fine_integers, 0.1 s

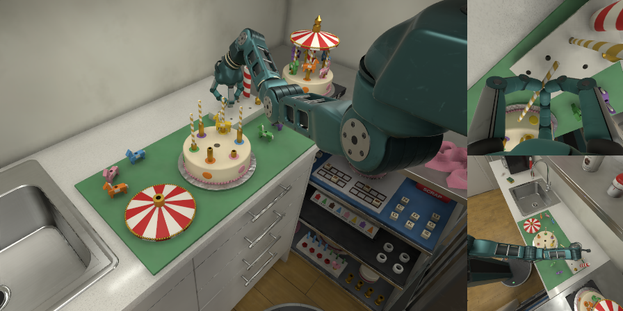R 649 -253 77, 1 -3 -100, -91 -41 0, 5, tips 0 -15 137, 7 4 137, -8 4 137. Base. Camera -3 408 654, 51 -55 -66, -71 -70 2
64856,-25292,7740,26142,-16991,424,475,0,-1478,13654,720,416,13685,-774,447,13667,0,0,0

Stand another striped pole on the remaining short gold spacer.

64450,-24315,12446,25222,-16549,1984,0,0,-992,13415,303,156,13333,-380,250,13348,13,0,0
